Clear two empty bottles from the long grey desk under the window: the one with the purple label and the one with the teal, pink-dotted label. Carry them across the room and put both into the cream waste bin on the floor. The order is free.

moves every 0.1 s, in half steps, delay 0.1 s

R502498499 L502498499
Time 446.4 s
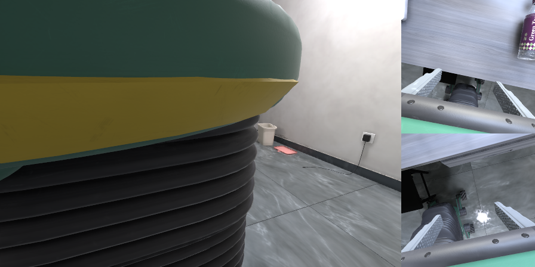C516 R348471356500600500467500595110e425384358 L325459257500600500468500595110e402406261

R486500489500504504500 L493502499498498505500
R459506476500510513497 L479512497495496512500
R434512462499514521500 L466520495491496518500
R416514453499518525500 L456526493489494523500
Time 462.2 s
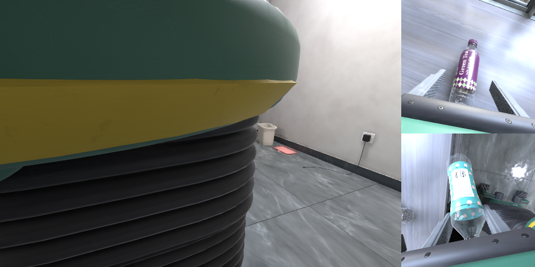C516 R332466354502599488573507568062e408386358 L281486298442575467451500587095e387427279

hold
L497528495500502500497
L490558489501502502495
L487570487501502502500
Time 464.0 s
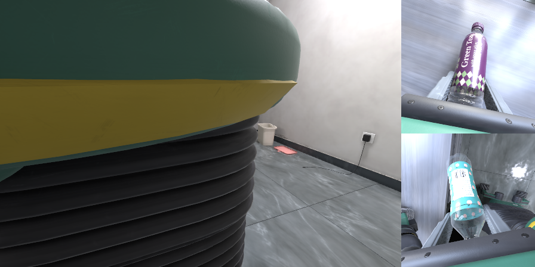C516 R332466354502599488573507568062e408386358 L278506295440574469453500588058e384434278

L538424483506498490500e518448464
R506494495 L552418478507496487500
R520490474498504496500 L565424469511496486500
R535486449495506494500 L579436465512496483500
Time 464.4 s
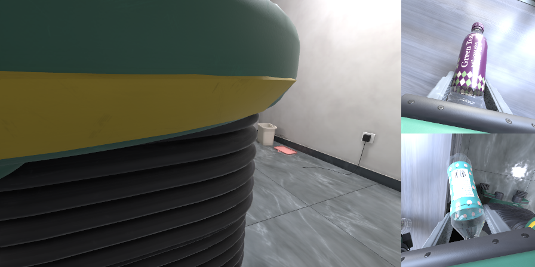C516 R332466354502599488573507568062e408386358 L284493292445578471452499588058e387425272

R548482426493506490500 L591450458512496480500
R556478416491508487500 L597460457512494478500
R559478409488510486500 L599466456513494478500
R559478409488510486500 L597468457513494478500e553456450
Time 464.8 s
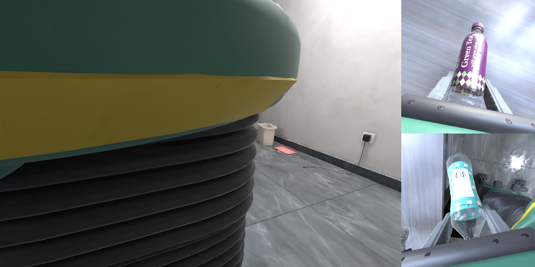C516 R341463340508598483577504564062e413385357 L302483284456587476449498586058e398409261

R557478413489508488500 L599468456513494478500e554462452
R551478420489508488500 L600466458513494478500
R545482430490508489500 L600466458513496478500
R537484441493506490500 L600466458513496478500
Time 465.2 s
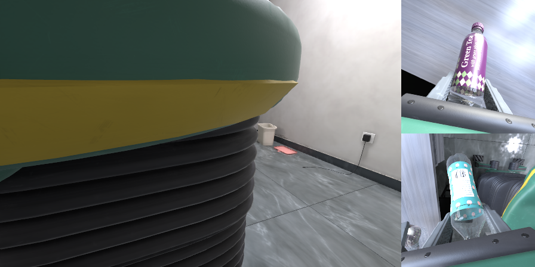C516 R352460322516596476581502558062e418385356 L322477276470594484446497584058e411400251

R525490465 L598466459513494478500
R509494487 L598466459513494478500
L598466459513496478500
L600466458513496478500e562478502
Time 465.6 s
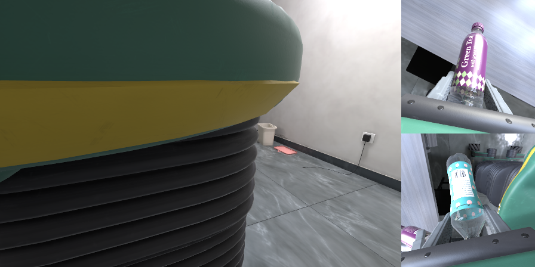C516 R357458313519594472583500556062e419385356 L342470267484598492442497582058e427392248

L598466459513496478500
L598466459512494478500
L593468462512496478500
L585470468510496479500
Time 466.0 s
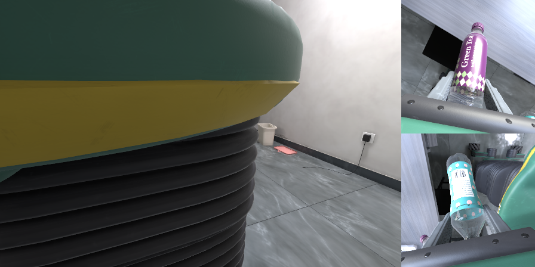C516 R357458313519594472583500556062e418385356 L362464258498600501439498579058e441387253

L573472472509496482500
R503498501500502500500 L562476477509498487500
L538484487
L516492496502500495500
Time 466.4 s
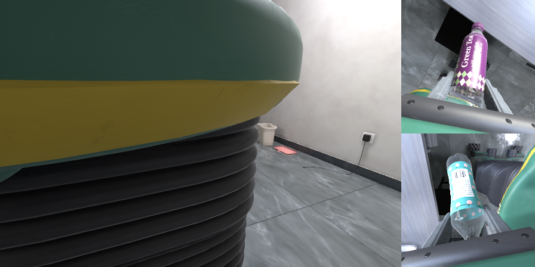C516 R357458314519594472583500556062e419385356 L377459252509599508437499578058e447385264

hold
R500498500
hold
hold
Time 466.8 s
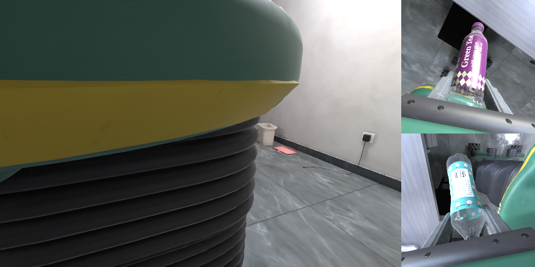C516 R357458314519594472583500555062e419385356 L379459251512599509437501578058e447385263

hold
R501496502
hold
hold
R503498501
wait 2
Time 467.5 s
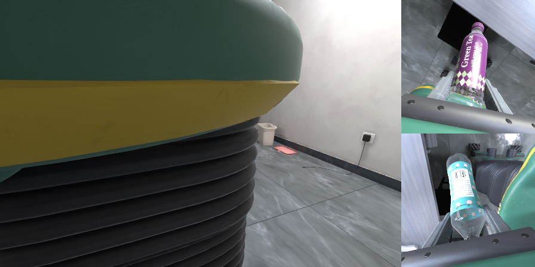C516 R357458314519594472583500555062e419385356 L379458251512599509437500578058e447385263

B499500501
B495500505
B490500511
B485500517
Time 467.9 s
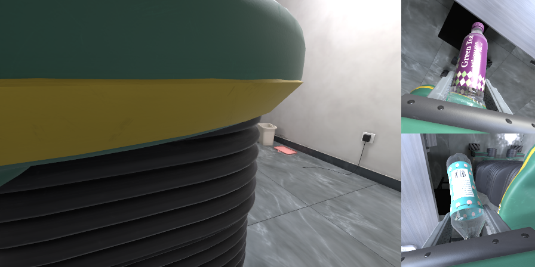C516 R359458313520594472582499557062e420385356 L382459251512599509436501577058e450385264

B480500523
B475500528
B470499534
B466499539
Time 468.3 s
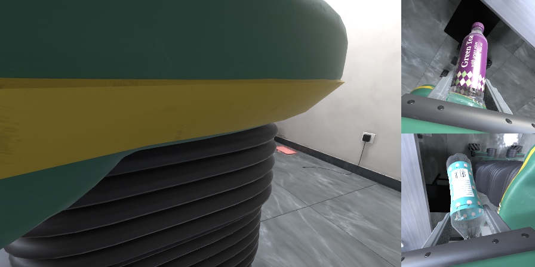C516 R368458309522594474578499563062e425385356 L395459249511599510431500572058e460385266

B461499544
B457499549
B453498554
R502496504498500501500 B449497558
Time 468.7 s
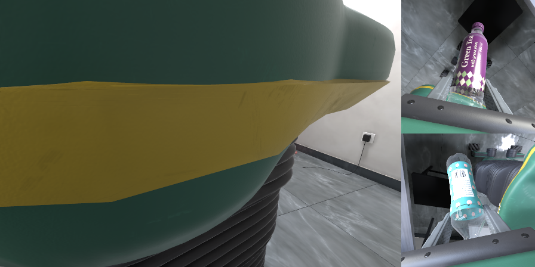C516 R387458304525594477568499573062e435385359 L422458248509599512421500561058e482385274

B445497562
B442497565
L502496504498500501500 B439497569
B437497572
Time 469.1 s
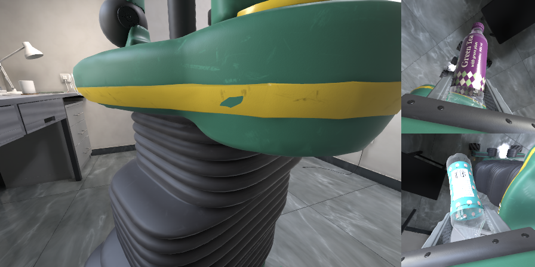C516 R413458301529594482552500585062e450385364 L459458253507599513410500544058e512385290

B435496575
B432496577
B430496579
B430496580
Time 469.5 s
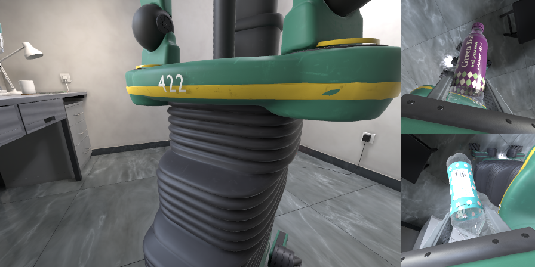C516 R445458305532594490531500595062e465385374 L501459269503599514402500522058e543385318

B429495581
B428495582
B427495583
B427495583
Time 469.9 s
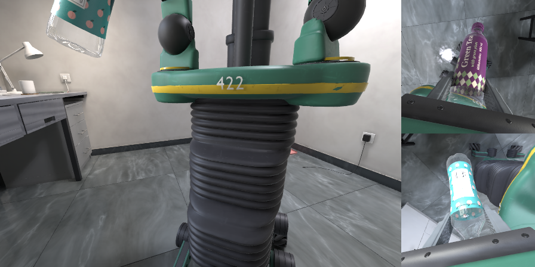C516 R481458319534594499503500600062e482385394 L545459300499599514400500493058e573385364

B428495582
B429496580
B431496579
B432495578
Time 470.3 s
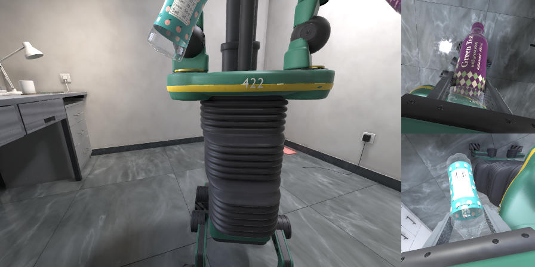C516 R505458337533594507481500598062e489385407 L571458333496599514404500472058e584385396

B434496575
B436497572
B439497570
B441496567
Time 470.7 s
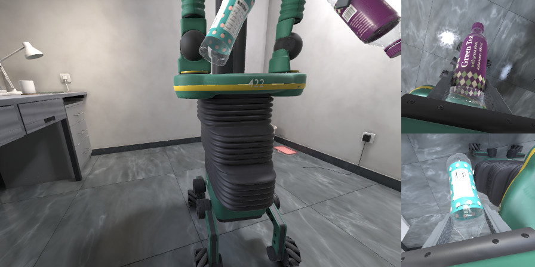C516 R525458361531594514458500591062e493385426 L591458372493599512413500450058e589385437

B444497563
B448498559
B453498554
B456498550
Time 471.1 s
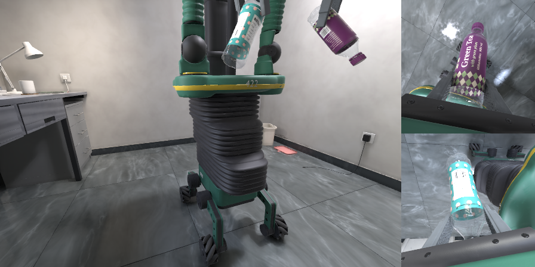C516 R538458384528594520442500581062e494385442 L600458407491599511424500435058e585385471

L497498499 B460499545
B465499540
B469499535
B474499530
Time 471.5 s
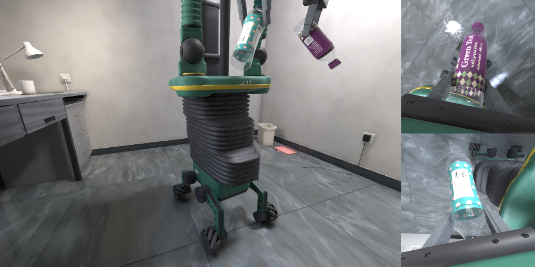C516 R544458402524594523430500572062e491385455 L602458435489599509435500424058e576385500

B479500524
B484500518
B489500513
B494500507
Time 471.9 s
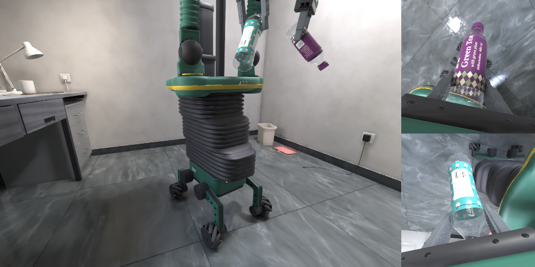C516 R545458410523594525426500568062e490385459 L601458446489599509439500420058e573385508

hold
hold
hold
B500502502
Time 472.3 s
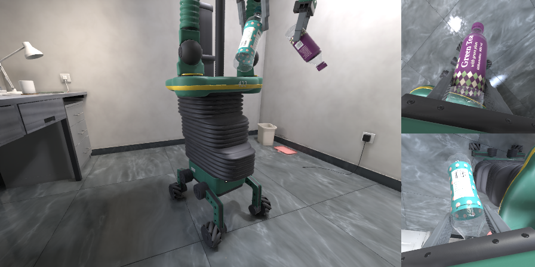C516 R546458410523594525426500567062e490385460 L601459447489599509440500420058e572385510

B500506505
B500511508
B500516512
B500520516
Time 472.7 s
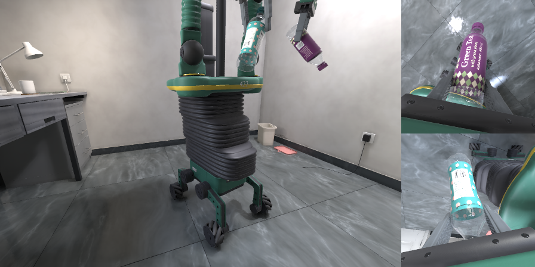C516 R550458413523594526425500566062e493385461 L604458450489599509441501419058e574385512

B499525520
B499529523
B499533526
B499537530
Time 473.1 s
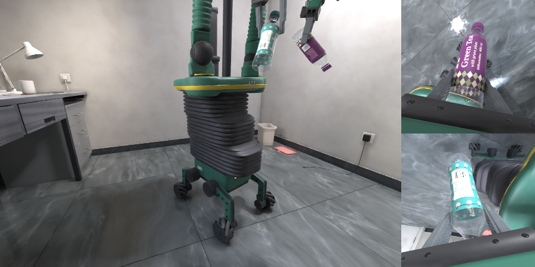C516 R565458422521594527420500561062e504385466 L618458463488599508447500415058e582385522

B499541534
B499545536
B499549539
B498552542
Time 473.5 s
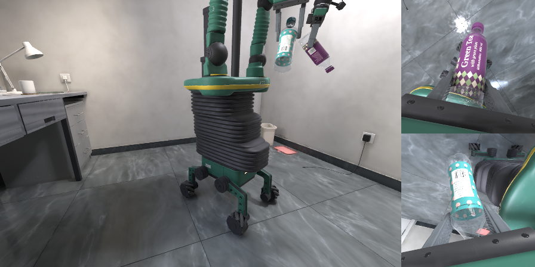C516 R593458441517594530414500550062e528385478 L640458488487599506458500409058e598385544

B498555544
B498558546
B497561549
B497563551
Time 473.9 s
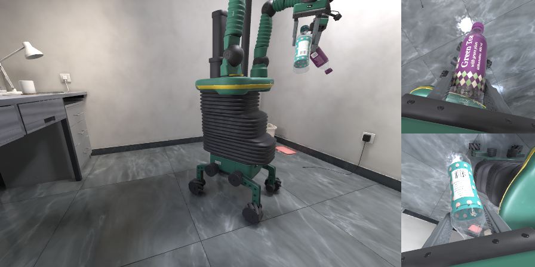C516 R618458464513594531408500539062e546385490 L659458516487599505469500405058e609385563

B497566552
B497568554
B497569556
B496570557
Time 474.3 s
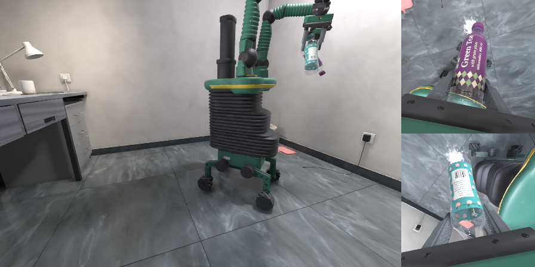C516 R647458499508594533403500523062e571385513 L678458557486599502486500401058e621385595

B496571557
B496572558
B496573558
B497573558
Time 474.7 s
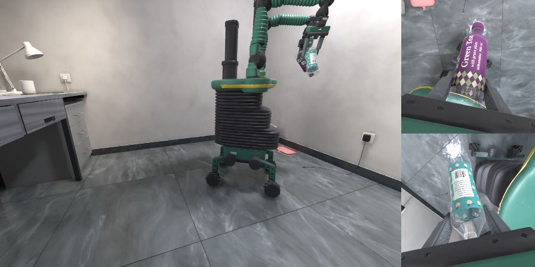C516 R671458542502594534400500505062e594385541 L691458605486599500504500400058e628385631

B497573559
B496572558
B496572557
B496571557
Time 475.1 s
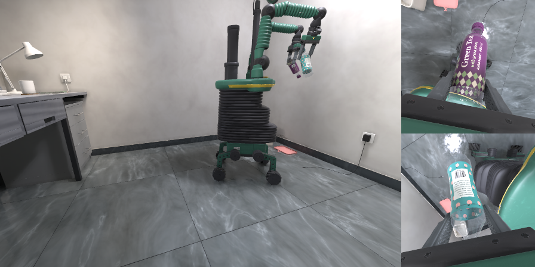C516 R687458589495594534401500487062e612385574 L696459655486599497522500402058e629385669

B496569556
B497567554
B497566552
B497564551
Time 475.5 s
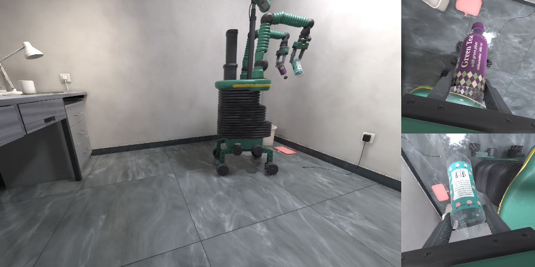C516 R695458641489594532405500469062e624385617 L691459707487599494540500408058e621385712

B497561549
B498558547
B498555545
B498552542
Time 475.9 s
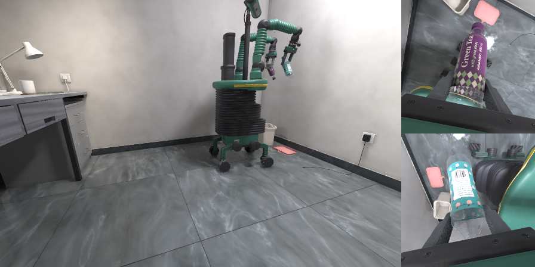C516 R694458677485594530410500456062e627385640 L681458742488599493552500414058e613385735

B498549539
B499546537
B499542534
B499538530
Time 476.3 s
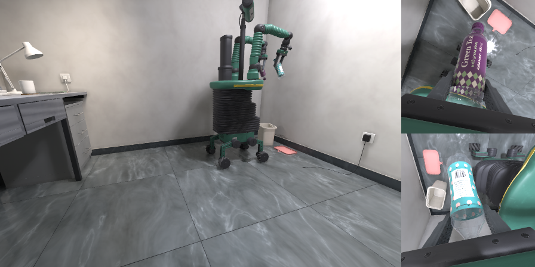C516 R689458709482594528416500446062e627385665 L668458772489599491562500421058e602385758

B499534527
B499529524
B499525520
B500521516
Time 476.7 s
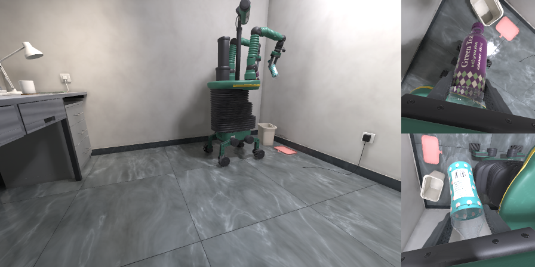C516 R684458731479594527421500439062e625385683 L658459792490599490568500427058e592385773

B500516513
B500511509
B500507505
hold
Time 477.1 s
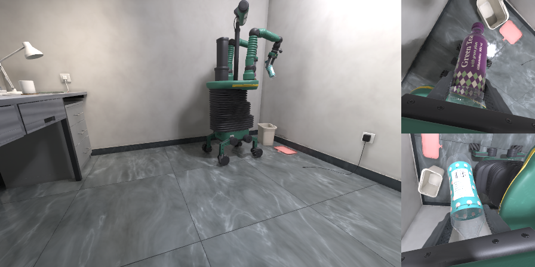C516 R681458740479594526423500436062e624385691 L653459800490599490570500429058e587385780

hold
hold
B503502499
B511507496
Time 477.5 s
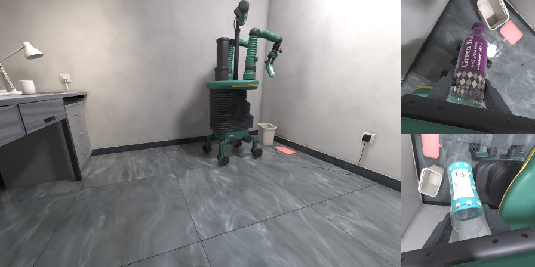C516 R681458740478594526423500436062e624385692 L653458800490599490570500429058e586385780

B521514492
B531520488
B539525485
B546528483
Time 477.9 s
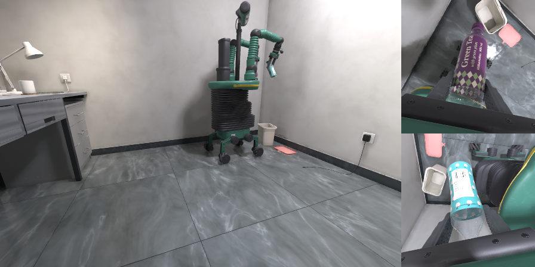C516 R688458748479594527421500439062e629385700 L662458809490599491568500427058e593385789

B551531481
B553532481
B552532481
B549530481
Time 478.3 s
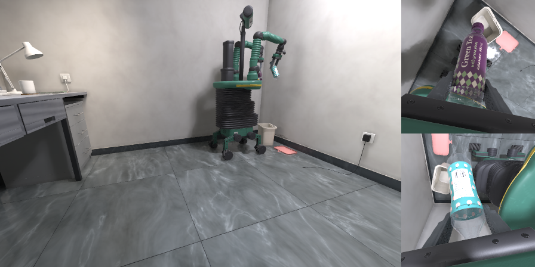C516 R704458764481594528418500443062e641385719 L682459827489599491564500423058e611385810

B544528483
B538524486
B530518489
B519512493
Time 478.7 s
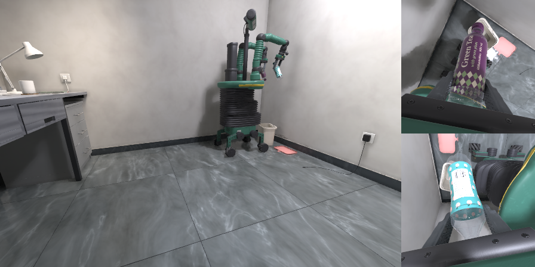C516 R718458777482594529415500447062e654385735 L698459841488599491560500420058e628385828

B508506497
hold
hold
hold
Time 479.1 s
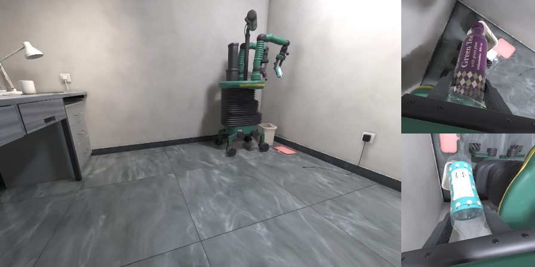C516 R720458779483594529415500448062e657385740 L701458843489599492559500420058e633385832

hold
hold
hold
hold
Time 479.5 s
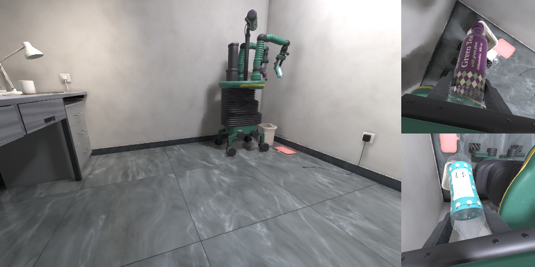C516 R720458779482594529415500448062e657385740 L701458843488599492560500420058e633385833

hold
hold
hold
R497506499e500508500 L497506499e501508502
R497518499e500520500 L497518499e501520502
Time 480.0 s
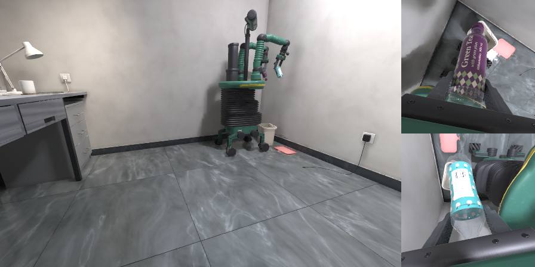C516 R720458779482594529415500448062e657385740 L701459843488599492560500420058e633385833

R498528501e500532500 L498528501e501532502
R498536501e502540499 L498536501e501540502
R499546498e503544501 L497546499e501544502
R499550498e503544501 L497550499e501544502
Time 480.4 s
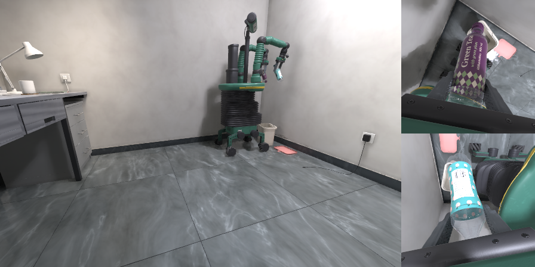C516 R720465779482594529415500448062e657391740 L701466843488599492560500420058e633391833

R497548499e502542499 L497548499e501542502
R496540500e500542500 L500538500e500542500
R497536499e500542500 L499536498e500542500
R499538498e501542502 L498538501e501542502
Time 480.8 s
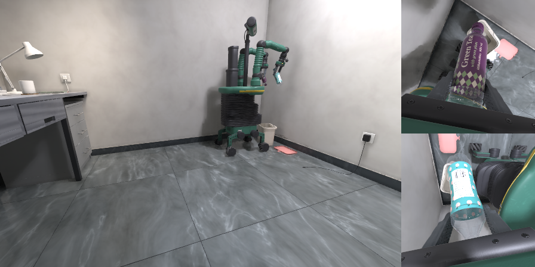C516 R720476779482594529415500448062e657400740 L701476843488599492560500420058e633400833

R498540501e503542501 L497542499e501542502
R500538500e502542499 L498538501e500542500
R498538501e500542500 L499538498e500542500
R497540499e500542500 L497538499e501542502
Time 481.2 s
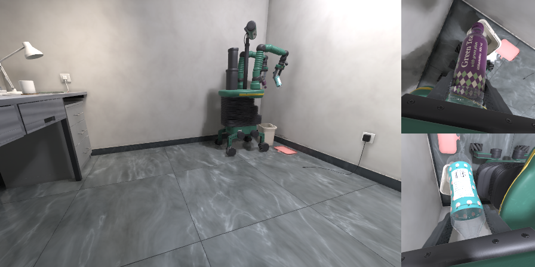C516 R720485779482594529415500448062e657409740 L701485843488599492560500420058e633409833

R497540499e500542500 L497540499e501542502
R497538499e500542500 L498538501e501542502
R499536498e500542500 L498536501e500542500
R498538501e501542502 L497538499e500542500
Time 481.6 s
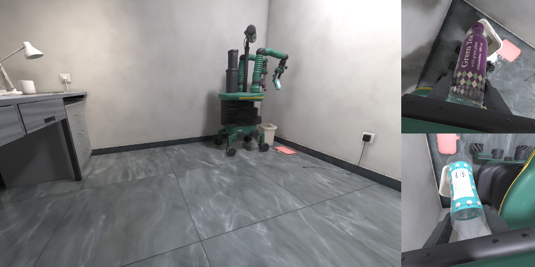C516 R720494779482594529414500448062e657418740 L701494843488599492559500420058e633418833

R498538501e501542502 L499538498e500542500
R499540498e502542499 L500540500e501542502
R499536498e502542499 L498536501e501542502
R498528501e500542500 L497528499e499542498
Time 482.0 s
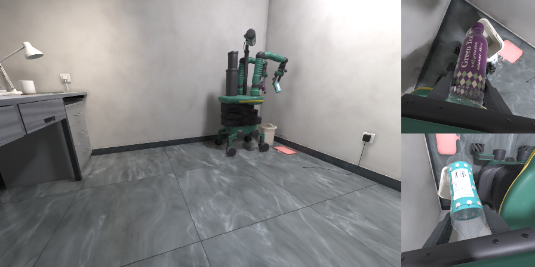C516 R720503779482594529415500448062e657427740 L701503843488599492560500420058e633427833

R498516501e500530500 L497516499e499530498
R497504499 Le500514500
hold
hold
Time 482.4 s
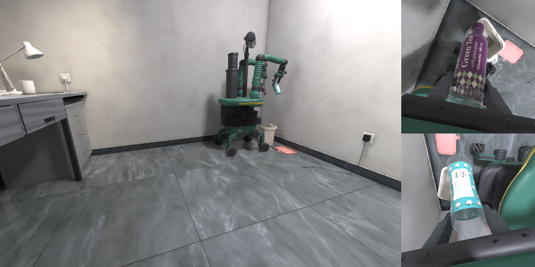C516 R720506779482594529415500448062e657433740 L701506843489599492560500420058e633433832

hold
R499504503
R501526520502504499500
R501552538503510501500
R504574552505512502500
